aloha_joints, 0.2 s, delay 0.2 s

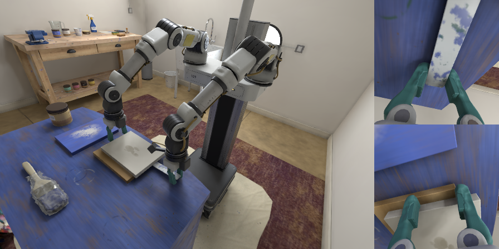R joints -10 72 -19 60 23 51 80, 588 -178 888, 0 0 -100, -100 0 0, 50. L joints 6 74 23 61 -38 50 -64, 587 134 876, 5 10 -99, -100 0 -5, 18. Torso joints 740. Camera 892 350 1357, -69 -44 -57, -59 80 9
[0.103, 1.285, 0.409, 1.073, -0.665, 0.875, -1.109, 0.25, -0.178, 1.252, -0.324, 1.049, 0.397, 0.896, 1.392, 0.69, 0.740]

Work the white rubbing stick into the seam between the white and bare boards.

[0.109, 1.257, 0.416, 1.099, -0.663, 0.874, -1.113, 0.01, -0.178, 1.252, -0.324, 1.049, 0.397, 0.896, 1.392, 0.69, 0.740]
